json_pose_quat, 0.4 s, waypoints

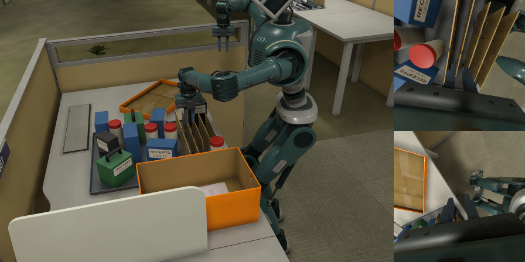R 274 -267 319, 1 0 -100, -100 0 -1, 26. L 425 184 163, 0 0 -100, -97 -25 0, 16. Base. Camera 294 1526 949, 6 -84 -53, -100 -5 -4
{"right": {"position": [0.274, -0.267, 0.319], "rotation": [0.002, -0.706, 0.708, -0.004], "gripper": 0.026}, "left": {"position": [0.425, 0.184, 0.163], "rotation": [0.001, 0.792, -0.610, 0.002], "gripper": 0.016}, "base": [0.000, 0.000, 0.000]}

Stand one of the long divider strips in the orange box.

{"left": {"position": [0.425, 0.185, 0.096], "rotation": [0.002, 0.793, -0.609, 0.004]}}
